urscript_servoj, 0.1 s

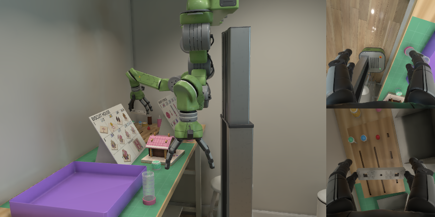R joints 22 -23 76 53 112 129 -50, 423 -434 191, -10 -35 -93, -92 40 -5, 126, tips 18 -74 146, 18 74 146, -18 66 147, -18 -65 147. L joints 80 -43 72 79 127 139 -133, 133 493 157, 0 0 -100, 100 1 0, 126, tips 18 74 147, 18 -74 147, -18 -74 147, -18 74 147. Torso joints 812. Base. Camera 160 1396 496, 6 -99 -16, -100 -5 -3
servoj([0.3877, -0.3927, 1.3315, 0.9244, 1.9518, 2.2595, -0.8805]) # right
rq_move(0) # right
set_thumb([0.018, -0.074, 0.146]) # right
set_index([0.018, 0.074, 0.146]) # right
set_middle([-0.018, 0.066, 0.147]) # right
set_ring([-0.018, -0.065, 0.147]) # right
servoj([1.3999, -0.7512, 1.2638, 1.3786, 2.2128, 2.4286, -2.3225]) # left
rq_move(0) # left
set_thumb([0.018, 0.074, 0.147]) # left
set_index([0.018, -0.074, 0.147]) # left
set_middle([-0.018, -0.074, 0.147]) # left
set_ring([-0.018, 0.074, 0.147]) # left
set_torso([0.812])
set_base([0.000, 0.000, 0.0000])

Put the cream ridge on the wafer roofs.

servoj([0.2133, -0.4971, 1.3784, 0.9762, 1.8167, 2.3452, -0.7647]) # right
set_middle([-0.018, 0.057, 0.149]) # right
set_ring([-0.018, -0.056, 0.149]) # right
servoj([1.4010, -0.7511, 1.2644, 1.3774, 2.2134, 2.4292, -2.3237]) # left
set_base([0.000, 0.000, 0.0001])
